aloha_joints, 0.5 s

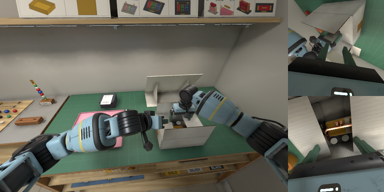R joints 75 35 -64 80 64 -92 37, 549 -253 102, 4 0 -100, -3 100 -1, 110. L joints 71 17 -72 114 33 -64 72, 447 -103 221, 48 -63 -61, 44 77 -46, 44. Torso joints 491. Base. Camera 134 -5 627, 78 -4 -62, -6 -100 0
[1.239, 0.300, -1.248, 1.986, 0.584, -1.124, 1.252, 0.40, 1.307, 0.614, -1.122, 1.390, 1.118, -1.600, 0.643, 1.00, 0.491, 0.000, 0.000, 0.000]

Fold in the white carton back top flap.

[1.278, 0.230, -1.415, 2.121, 0.320, -1.327, 1.198, 0.62, 1.304, 0.614, -1.121, 1.390, 1.122, -1.594, 0.641, 1.00, 0.491, 0.000, 0.000, 0.000]
